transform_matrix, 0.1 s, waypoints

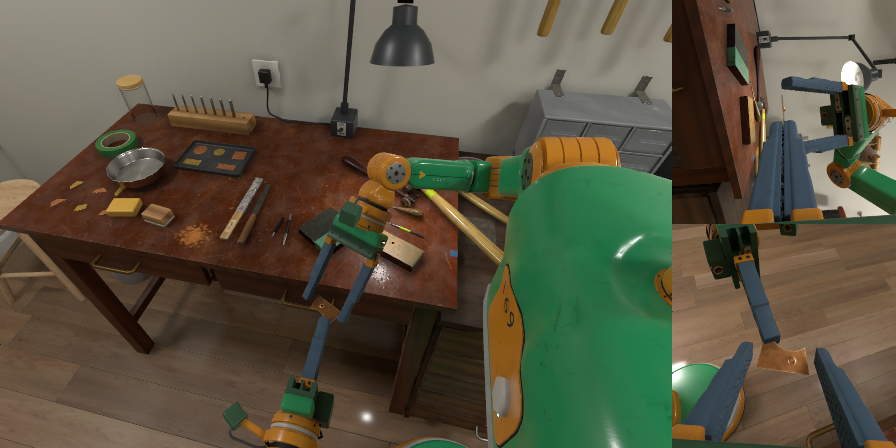R 330 -134 129, 29 65 -70, 92 -40 1, 59. L 327 -99 115, 0 -100 -1, -1 -1 100, 0. Camera 234 168 644, 17 -67 -73, -97 -23 -2
right matrix: 0.276 0.917 0.288 0.330 0.648 -0.399 0.649 -0.134 0.710 0.008 -0.704 0.129; gripper: 0.059
left matrix: 1.000 -0.009 0.004 0.327 0.004 -0.012 -1.000 -0.099 0.009 1.000 -0.011 0.115; gripper: 0.000

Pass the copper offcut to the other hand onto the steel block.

right matrix: 0.280 0.917 0.286 0.330 0.645 -0.400 0.651 -0.134 0.711 0.003 -0.703 0.126
left matrix: 1.000 -0.006 0.006 0.326 0.006 -0.009 -1.000 -0.098 0.006 1.000 -0.008 0.115
